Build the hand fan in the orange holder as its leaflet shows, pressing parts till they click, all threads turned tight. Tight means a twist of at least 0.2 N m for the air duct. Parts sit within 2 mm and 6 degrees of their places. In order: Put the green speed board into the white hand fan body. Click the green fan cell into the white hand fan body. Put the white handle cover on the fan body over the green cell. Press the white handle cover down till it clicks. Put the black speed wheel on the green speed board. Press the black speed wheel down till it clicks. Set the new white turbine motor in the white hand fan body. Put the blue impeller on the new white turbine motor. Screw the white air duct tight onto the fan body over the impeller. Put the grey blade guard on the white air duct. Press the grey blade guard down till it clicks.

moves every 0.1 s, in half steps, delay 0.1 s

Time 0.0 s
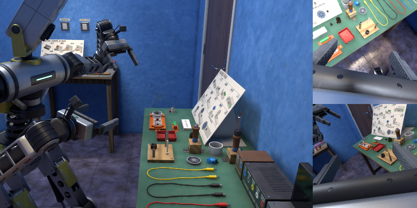C519 R457574445548507588586519452110e372612389 L467557539550573454429504430110e423568613

hold
B503500496
B512500484
B525499469
L505502497 B537498454
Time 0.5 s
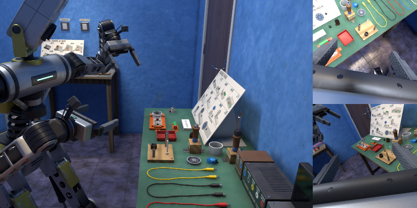C519 R458574441551507586584518449110e371612388 L471557535548573452427504432110e428568611

R502502496 B545498443
L502500496 B551497435
B554497431
B555497430
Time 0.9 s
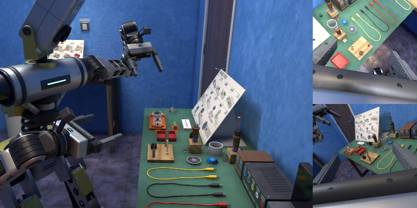C519 R465574417565507575573519435110e371611381 L495557507539573444416504447110e463568592

B553497433
B548497439
B540497449
B529498462
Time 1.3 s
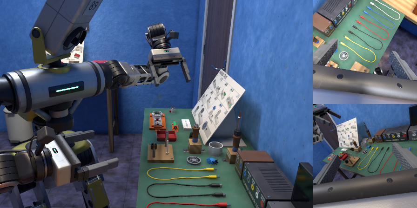C519 R469575389579507561559519422110e368611373 L516557472527573438407504464110e502568560

B518499476
hold
L499500506
R499498503
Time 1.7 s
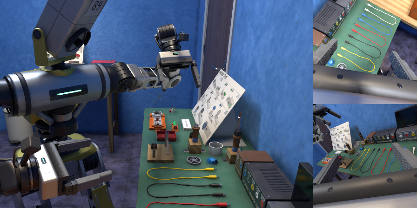C519 R468575381582507556554519418110e366611370 L520557460523574436405504470110e515568546

hold
hold
hold
L505502504503500501460
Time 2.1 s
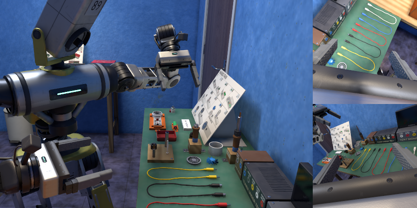C519 R468574381582507556554519418110e366611370 L520557461523573436405504470110e514568546

L528512520514504503460
L553524540528510506462
L566528550533512507500
L569530550533510507500
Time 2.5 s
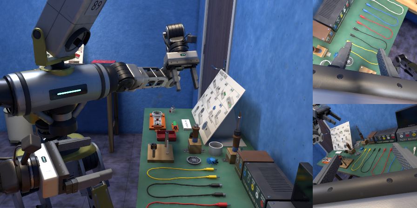C519 R468574381582507556554519418110e367611370 L528560467518582446403505475054e514568546

L572530551535510506500
L575532551536510507500
L576534550536510507500
L578538552535510506500
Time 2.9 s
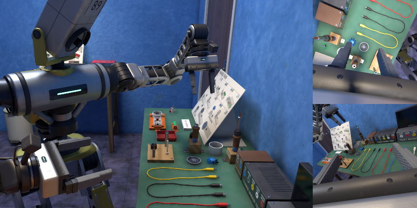C519 R468574381582507556554519418110e367611370 L544567478510594468401505484054e516564545

L579542551535510506500e515472490
L579546551535510506500e517468489
L578552549532510505500
L578558545529510505500
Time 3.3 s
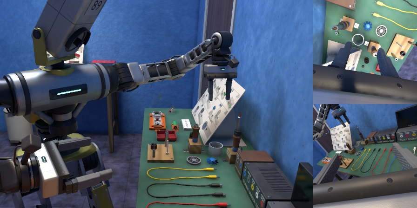C519 R468574381582507556554519418110e366611370 L561577489503600492400502493054e519559542

L573566538527508504500
L568572534523506502500
L561578527512504499500
L554584520503502498500
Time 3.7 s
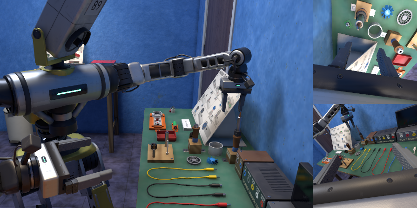C519 R468574381582507556554519418110e366611370 L576592497499599510400499499054e523556538

L545584513
L537582509
L530576506e512496485
Re498498501 L525570505e512484482
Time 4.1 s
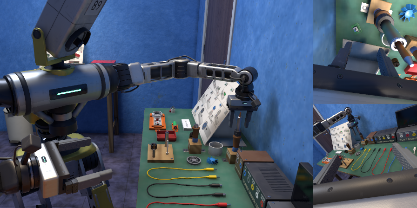C519 R468574381582507556554519418110e366611370 L585610500499599511400499499054e525556535

L521564503e512480478
L522562504e516474473
L518558509e517478472
L514546507e514486474
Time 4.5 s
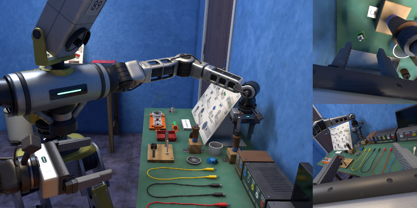C519 R468574381582507556554519418110e366611370 L590623501500599510400500500054e528552530

L507528503e509492482
hold
hold
hold
